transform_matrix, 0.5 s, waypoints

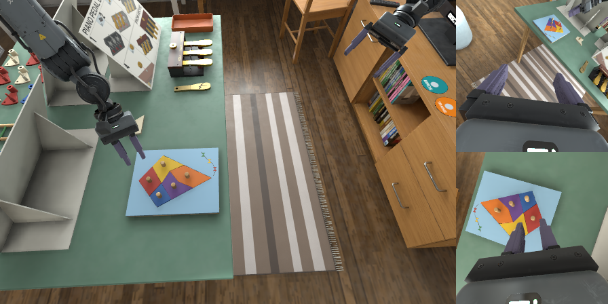R 294 -535 901, 54 -4 -84, -7 -100 1, 32. L 456 144 1028, 5 -82 -57, -97 -17 17, 94. Camera 717 -476 1494, -42 25 -87, 55 84 -2
right matrix: 0.842 -0.067 0.535 0.294 -0.053 -0.998 -0.040 -0.535 0.537 0.006 -0.844 0.901; gripper: 0.032
left matrix: 0.235 -0.971 0.049 0.456 -0.550 -0.174 -0.817 0.144 0.801 0.165 -0.575 1.028; gripper: 0.094

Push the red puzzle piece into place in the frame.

right matrix: 0.842 -0.065 0.535 0.282 -0.053 -0.998 -0.037 -0.533 0.537 0.003 -0.844 0.919
left matrix: 0.236 -0.971 0.050 0.456 -0.550 -0.176 -0.816 0.144 0.801 0.165 -0.575 1.028
